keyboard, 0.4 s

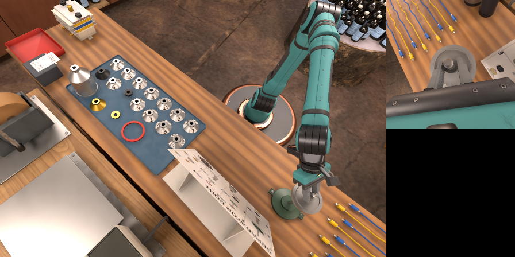R 459 692 120, 28 76 -58, -90 0 -43, 28. Base. Camera 874, 7 88 46, 100 -8 0

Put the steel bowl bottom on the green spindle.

> f78 s1 x27
